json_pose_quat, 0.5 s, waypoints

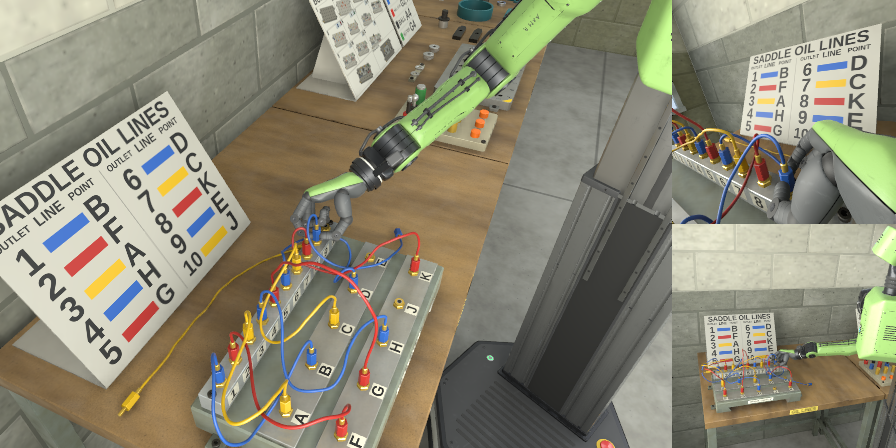R 482 -335 92, 59 39 -70, 64 -76 11, 0, tips 21 37 104, 18 60 108, 6 45 63, -10 43 56. Base. Camera 906 168 706, -52 -55 -65, -74 67 3
{"arm": {"position": [0.482, -0.335, 0.092], "rotation": [0.083, -0.859, -0.334, -0.378], "gripper": 0.000, "thumb": [0.021, 0.037, 0.104], "index": [0.018, 0.060, 0.108], "middle": [0.006, 0.045, 0.063], "ring": [-0.010, 0.043, 0.056]}, "base": [0.000, 0.000, 0.000]}

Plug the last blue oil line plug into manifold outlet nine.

{"arm": {"position": [0.481, -0.338, 0.087], "rotation": [0.084, -0.864, -0.327, -0.374], "thumb": [0.021, 0.056, 0.094], "index": [0.023, 0.038, 0.094], "ring": [-0.010, 0.042, 0.056]}}
